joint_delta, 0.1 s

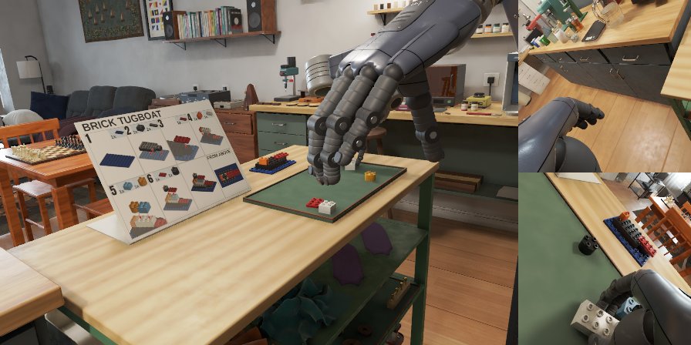R joints 49 71 112 97 -37 -94 -127, 121 -569 29, 0 0 -100, 86 -51 0, 27, tips 15 26 124, 24 69 125, 6 69 125, -10 40 63, -21 39 57. L joints 25 56 -13 98 22 -115 2, 535 284 296, 0 0 -100, -100 0 0, 96, tips 15 12 123, 21 -106 124, 4 -106 125, -13 -107 122, -28 -104 102. Torso joints 645. Base. Camera 731 606 396, -23 -93 -29, -96 26 -6

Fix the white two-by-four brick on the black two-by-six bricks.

R497508488511492488506485t501513497i499494499m500493498r500500498l501500498
